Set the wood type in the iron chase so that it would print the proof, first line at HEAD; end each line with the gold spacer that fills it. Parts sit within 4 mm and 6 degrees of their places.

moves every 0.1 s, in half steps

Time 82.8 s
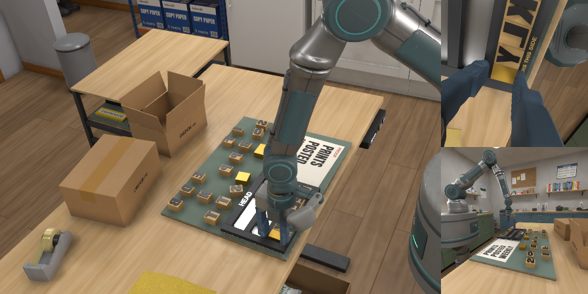C538 R515740454500600500586500450040e549587449

R504484500
R504466498
R501462512
R492474538
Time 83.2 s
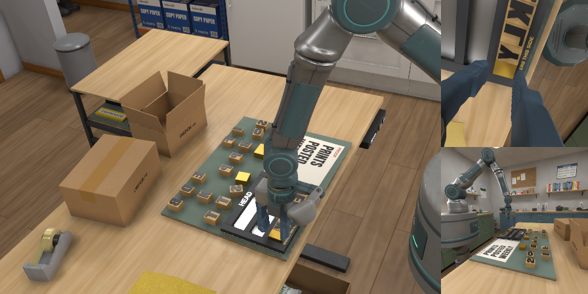C538 R515735454500600501586500450040e552583449

R482486571
R475490593
R472490606
R472494608
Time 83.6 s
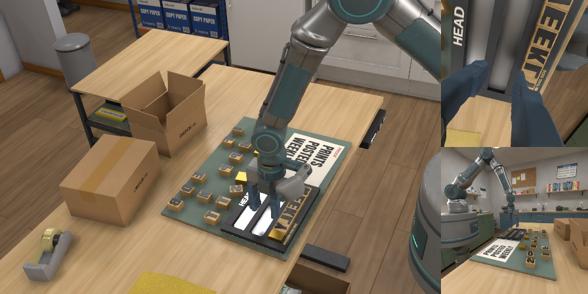C538 R510732472500600500586500450040e553584460

R470496608
R470498608
R470498608
R472496608
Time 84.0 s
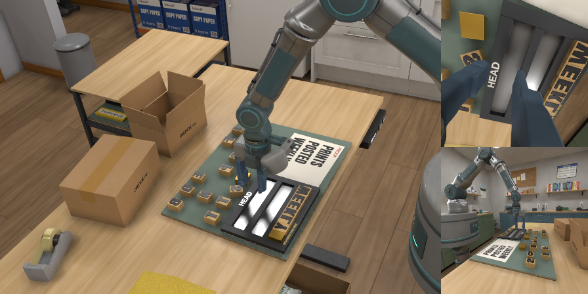C538 R503732496500600499586499450040e553590474

R470496606
R470498606
R470498606
R470500606
